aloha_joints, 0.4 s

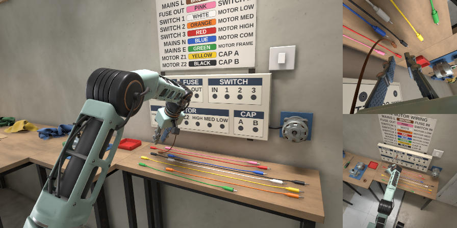R joints 11 30 18 76 29 57 -72, 662 165 84, 29 56 -78, -89 46 0, 28. Torso joints 89. Base. Camera -86 -352 412, 83 50 -23, 50 -86 -6
[0.197, 0.527, 0.322, 1.329, 0.502, 0.998, -1.253, 0.20, 0.089, 0.000, 0.000, 0.000]

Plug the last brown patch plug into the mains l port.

[0.160, 0.573, 0.311, 1.247, 0.452, 1.049, -1.230, 0.20, 0.089, 0.000, 0.000, 0.000]
